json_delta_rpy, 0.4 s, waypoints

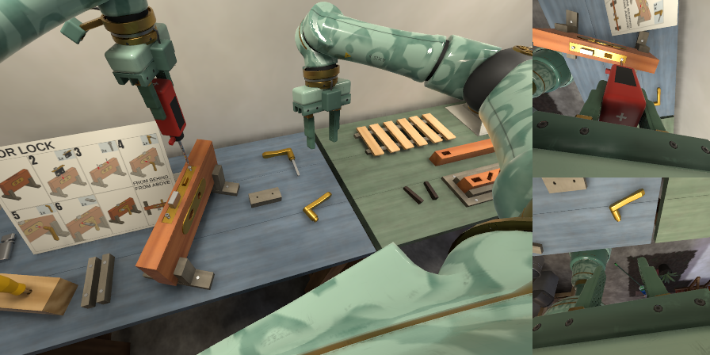R 401 -330 287, -37 4 -93, -7 -100 -1, 48. L 537 -40 391, 0 -1 -100, 80 -60 0, 42. Base. Camera 106 -34 672, 53 -28 -80, -46 -89 0

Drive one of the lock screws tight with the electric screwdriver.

{"right": {"position": {"x": -0.1, "y": 0.1, "z": 0.1}}, "left": {"position": {"x": 0.3, "y": -0.9, "z": -16.5}, "rotation": {"roll": 0.5, "pitch": -0.3, "yaw": 0.0}, "grip": 0.29}, "base": {"forward": 0.0, "left": -0.2, "turn_left": 0.0}}
